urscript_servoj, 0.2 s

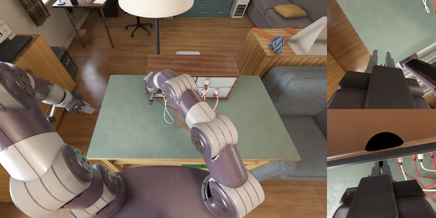R joints -28 56 19 56 -24 29 47, 632 54 84, 41 0 -91, 0 -100 0, 10. L joints 37 1 34 100 33 44 -102, 416 340 236, 29 -25 -92, -65 -76 0, 24. Torso joints 722. Base. Head 0 55. Camera 40 2 790, 56 0 -83, 0 -100 0
servoj([-0.4818, 0.9692, 0.3310, 0.9781, -0.4186, 0.5078, 0.8178]) # right
rq_move(227) # right
servoj([0.6512, 0.0199, 0.5945, 1.7443, 0.5797, 0.7694, -1.7837]) # left
rq_move(191) # left
set_torso([0.722])
set_base([0.000, 0.000, 0.0000])
set_head([-0.0011, 0.9608])

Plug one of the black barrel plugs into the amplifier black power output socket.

servoj([-0.4778, 0.9873, 0.3192, 0.9583, -0.4157, 0.5136, 0.8102]) # right
rq_move(254) # right
servoj([0.6485, 0.0248, 0.5938, 1.7403, 0.5784, 0.7689, -1.7802]) # left
set_base([0.000, 0.000, -0.0001])
